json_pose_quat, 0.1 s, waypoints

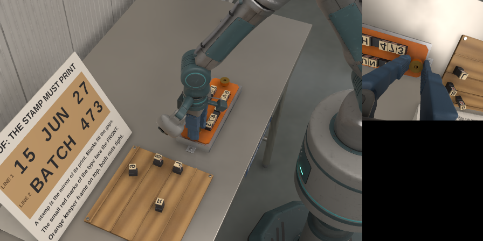R 493 29 52, -1 0 -100, 34 94 0, 29. Base. Camera 446 913 1129, 6 -65 -76, -100 -10 0
{"arm": {"position": [0.493, 0.029, 0.052], "rotation": [0.003, -0.174, -0.985, 0.001], "gripper": 0.029}, "base": [0.000, 0.000, 0.000]}

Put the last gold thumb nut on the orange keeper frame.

{"arm": {"position": [0.499, 0.024, 0.051], "rotation": [-0.001, -0.411, -0.912, -0.001], "gripper": 0.015}, "base": [0.001, 0.001, 0.000]}
